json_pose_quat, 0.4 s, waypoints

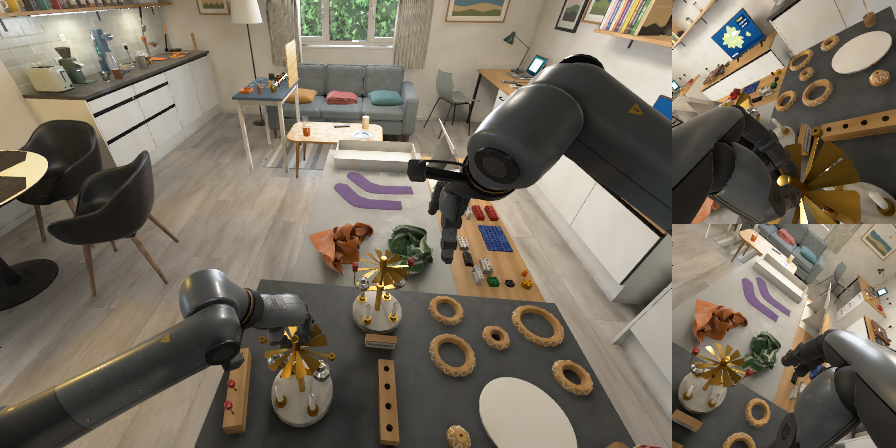R 538 -91 484, 0 0 -100, 100 0 0, 96, tips 17 -13 122, 29 106 123, 6 107 125, -18 107 121. L 444 153 242, 6 -4 -100, -62 78 -7, 7, tips 16 -34 123, 24 -58 124, 6 -58 125, -14 -43 56. Base. Camera 135 15 792, 78 14 -62, 17 -98 0
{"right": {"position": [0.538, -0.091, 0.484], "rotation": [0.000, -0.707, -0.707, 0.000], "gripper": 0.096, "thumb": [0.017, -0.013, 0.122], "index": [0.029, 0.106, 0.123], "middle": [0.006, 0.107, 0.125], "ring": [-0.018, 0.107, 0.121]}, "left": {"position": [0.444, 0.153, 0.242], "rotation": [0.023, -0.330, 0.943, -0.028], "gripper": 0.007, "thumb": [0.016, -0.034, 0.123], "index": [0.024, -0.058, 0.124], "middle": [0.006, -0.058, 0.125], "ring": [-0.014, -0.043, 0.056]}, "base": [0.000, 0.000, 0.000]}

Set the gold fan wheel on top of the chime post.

{"left": {"position": [0.444, 0.153, 0.238], "gripper": 0.000, "thumb": [0.018, -0.050, 0.117], "index": [0.023, -0.049, 0.121], "middle": [0.006, -0.048, 0.119], "ring": [-0.013, -0.043, 0.056]}}
